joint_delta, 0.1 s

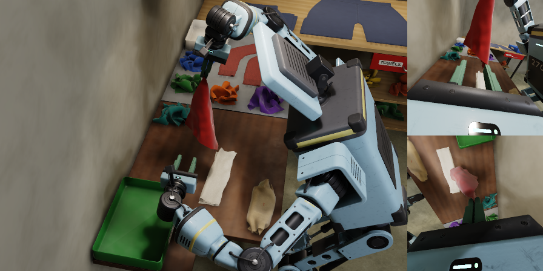R joints 160 8 -85 67 -68 107 -26, 503 -19 425, 22 1 -98, 98 0 22, 2. L joints 82 56 -49 95 -26 62 -80, 518 178 207, -3 -100 -2, -100 3 -1, 40. Torso joints 352. Base. Camera 260 1348 1387, 13 -74 -67, -98 -20 3

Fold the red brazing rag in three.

R500500500501500499500498 L501500499500499501502500
